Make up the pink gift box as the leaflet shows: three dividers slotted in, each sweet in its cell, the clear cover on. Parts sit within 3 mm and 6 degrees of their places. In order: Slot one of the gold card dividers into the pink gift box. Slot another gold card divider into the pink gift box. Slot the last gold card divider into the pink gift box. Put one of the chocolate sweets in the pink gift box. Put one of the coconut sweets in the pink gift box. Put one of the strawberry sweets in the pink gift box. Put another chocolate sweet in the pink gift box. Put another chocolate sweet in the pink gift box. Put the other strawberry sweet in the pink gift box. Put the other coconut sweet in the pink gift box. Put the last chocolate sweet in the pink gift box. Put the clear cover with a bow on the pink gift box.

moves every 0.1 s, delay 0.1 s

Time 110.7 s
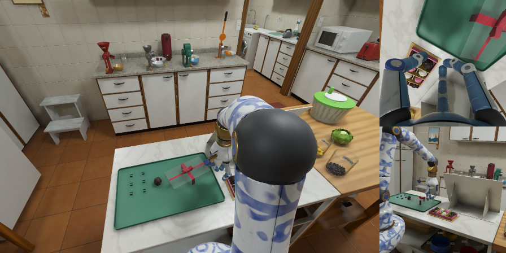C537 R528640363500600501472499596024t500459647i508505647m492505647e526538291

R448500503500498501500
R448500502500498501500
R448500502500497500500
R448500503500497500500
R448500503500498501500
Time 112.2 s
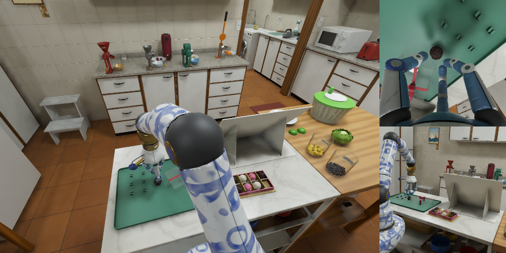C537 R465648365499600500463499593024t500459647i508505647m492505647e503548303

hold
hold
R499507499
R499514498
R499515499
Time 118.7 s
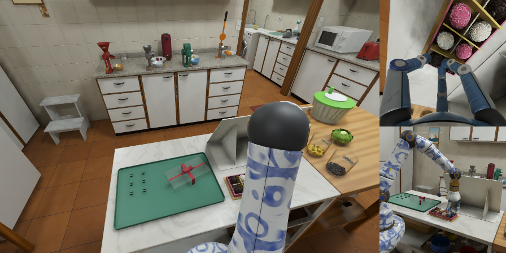C537 R580653363499600501479499598014t500466646i505502647m494501647e538546309

Rt500489500
Rt500494500
Rt500501500
Rt500504500
hold
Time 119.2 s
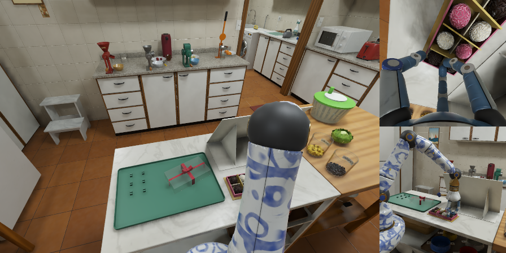C537 R580653363499600501479499598027t500455646i508505647m491505647e538546309

Ri500500499
hold
hold
R500491499
R499481499
R496470500500498500500
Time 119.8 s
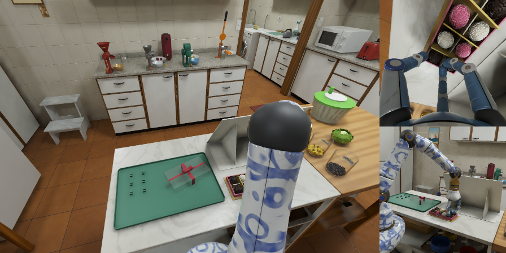C537 R580651363499600500479499598024t500459646i508505646m491505647e538546308

R491465501500496500500
R474474500500495500500
R457488500500495500500
R449496501500495500500
R447499501500494500500
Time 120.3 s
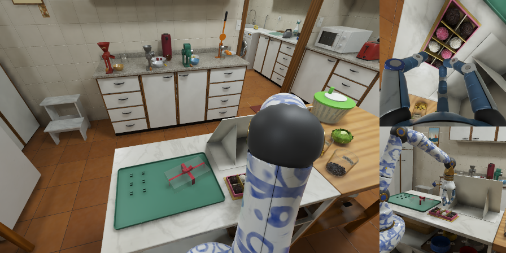C537 R565638363500600501471499596025t500459646i508505646m491505647e534541298

R448500501499494501500
R448500503499494501500
R448500505500494501500
R448500506500494501500
R448500508500494500500
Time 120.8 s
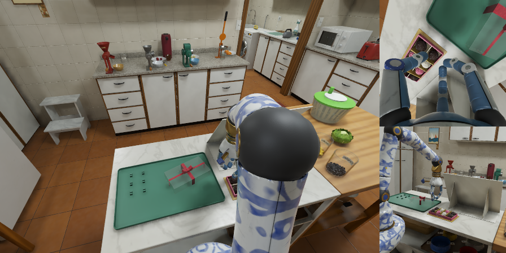C537 R536638364499600501460499592025t500459646i508505646m491505647e528539292

R449500510500494500500
R449500511500494501500
R450500512500494501500
R455502512501495501500
R461503510501496501500
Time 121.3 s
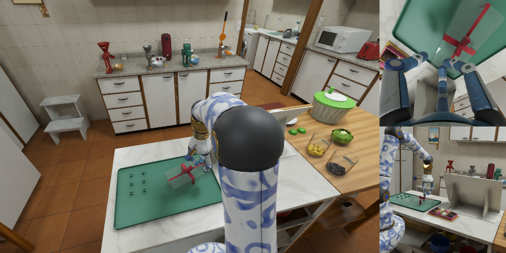C537 R508638370500600500450500587025t500459646i508505646m491505647e521541296

R471504507500497501500
R481505505500498500500
R491503503
hold
hold
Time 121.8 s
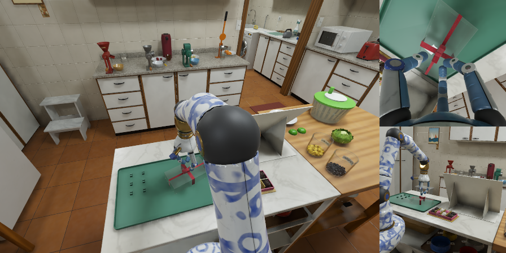C537 R496640373500600500447499585025t500459646i508505646m491505647e515544301

hold
R500505499
R499511498
R499514499
R500514499
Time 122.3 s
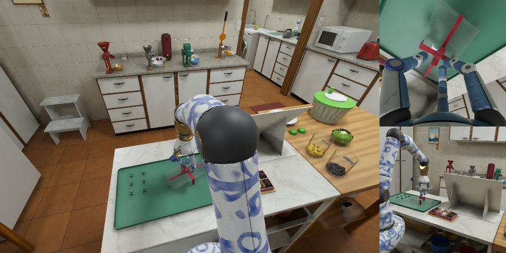C537 R496644372499600501447499585025t500459646i508505646m491505647e515544302

R500512500
R500509500
hold
R501501500
hold
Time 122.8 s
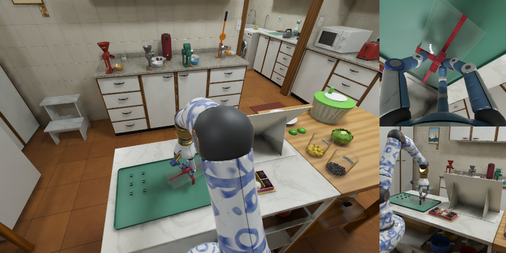C537 R496648372499600501447499585025t500459646i508505646m491505647e514545304

hold
Rt500502500i498499500m503498500
Rt500504500i496498500m504497500
Rm505497500
Rt500504500i496498500
Rt500504500
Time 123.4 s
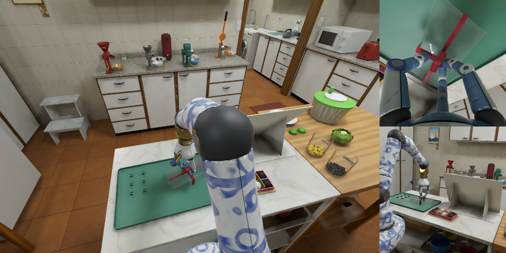C537 R496648372499600501447499585019t500462646i507503647m493503648e514545304

Rt500504500
Rt500504501
Rt500504501
Rt500505500
Rt500506500
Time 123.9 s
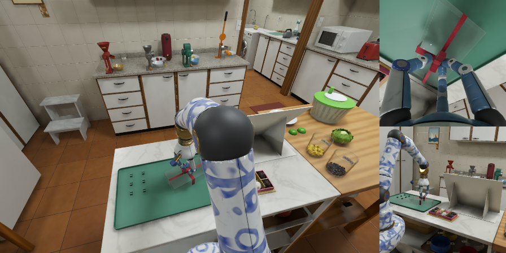C537 R496648372499600501447499585014t500469647i506503648m493503648e514545304

Rt500506500
Rt500506500
R500496500t500506497i490495494m510495494
R500488500t500511495i483491489m518491489
R502479499500501500500t500516493i477487483m524487483
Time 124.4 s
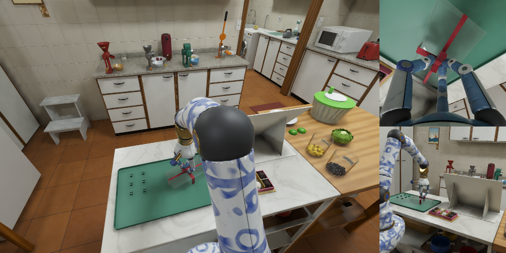C537 R496647372499600500447499585009t500474647i506503647m494503648e514545303

R506470498500503500500m523488483
R518473495500504500500m523488483
R534485491500506500500
R544494488500507500500
R547498487499507500500
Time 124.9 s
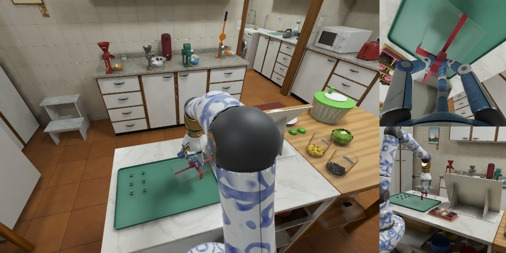C537 R507636369499600501454498589008t500475646i505502647m495502647e520541296

R548499488499507500500
R549500490499507499500
R549500492499507499500
R548499495499507499500
R549500497499507499500
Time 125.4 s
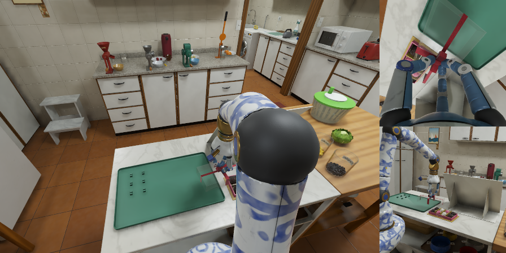C537 R534635364499600500466499594008t500475646i505501647m495502647e527538291

R549500499500507499500
R546501500500506499500
R540502500500506499500e503503512
R531504501500505499500
R521504501
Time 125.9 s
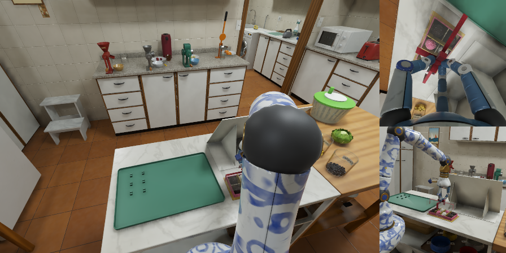C537 R559637364500600500478500598008t500475646i505501647m495502647e531540295

R513503500
hold
hold
R500500500
hold
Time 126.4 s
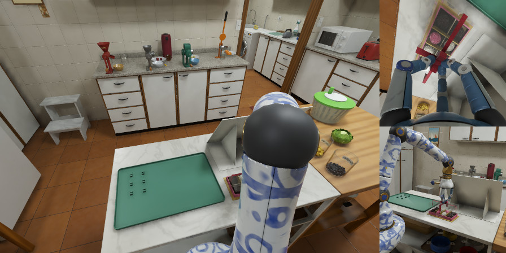C537 R563638364500600500479500598008t500475646i505501647m495502647e532541297

R500503499
R499508498501501501500
R499511498
R499512499501500500500
R499513500501500500500
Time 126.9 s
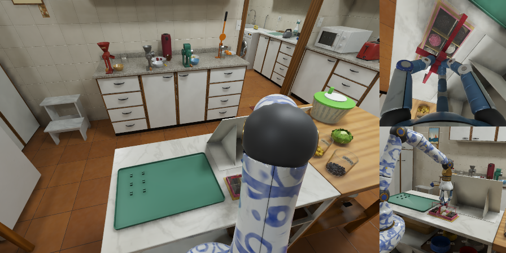C537 R563641363499600501480499598008t500475646i505501647m495502647e532541298

R500513500
R501512500
R500510500
R499507500
hold
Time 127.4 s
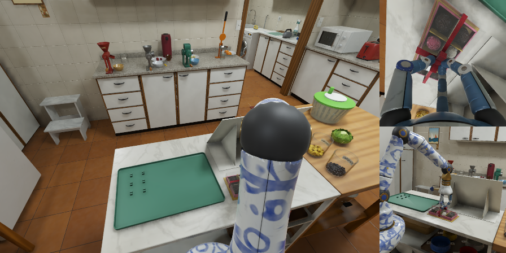C537 R563648363499600502480498598008t500475646i505501647m495501647e532542301

R500500500
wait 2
Rt500491500i504504500m496504500
Rt500492499
Rt500493499
Rt500490500i501502500m499502500
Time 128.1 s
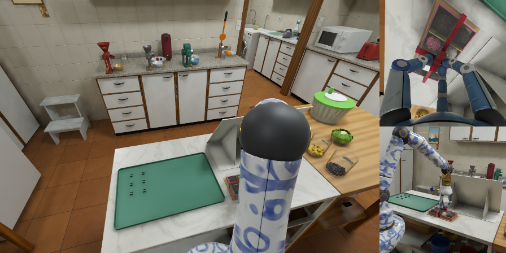C537 R563648364499600502480498598017t500468646i508504647m492504647e532542301

Rt500491501
hold
hold
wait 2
R500493500t500510500i518510500m482510500
R500486499t500505500i523513500m477513500
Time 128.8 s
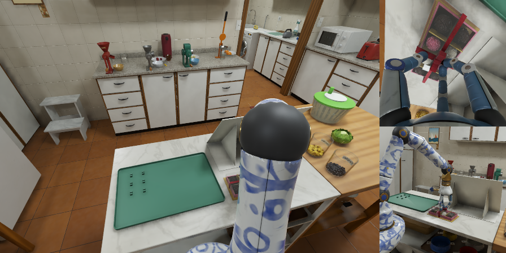C537 R563648364499600502480498598024t500459647i508505647m492505647e532542301

R501479498t500497500i525514500m475514500
R502473496t500492500i517509500
R503468487m491505499
R505465479
R507466472
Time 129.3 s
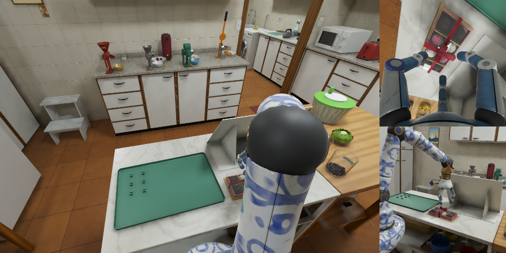C537 R564636361500600502479498598067t500458647i536520647m465520647e533539292

R507469469
R507472470498500501500
R506476474
R505483480
R503488486
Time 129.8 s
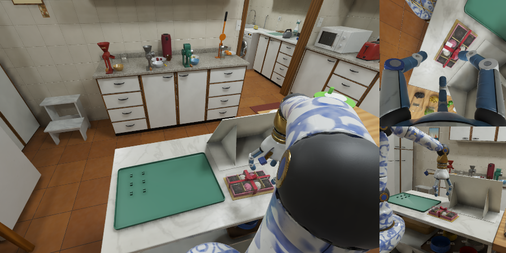C537 R567619345499600502479498598070t500457647i537521647m463521646e535535273

R502494493
hold
hold
hold
hold
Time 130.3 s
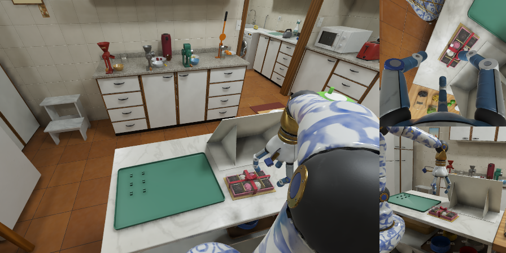C537 R568616342499600501480499598070t500457647i537521647m463521646e535535269

hold
hold
hold
hold
hold
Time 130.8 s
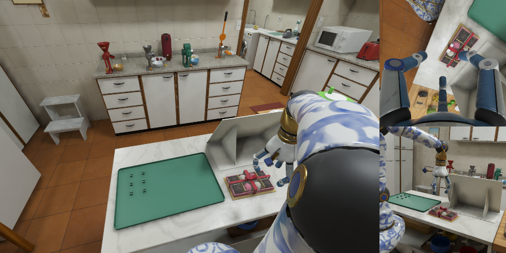C537 R568616342499600501479499598070t500457647i537521647m463521646e535535269

hold
hold
hold
hold
hold
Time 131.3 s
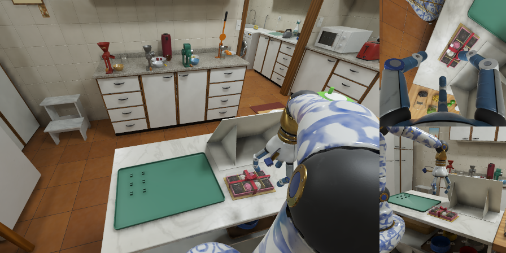C537 R568616342499600501479499598070t500457647i537521647m463521646e535535269

done
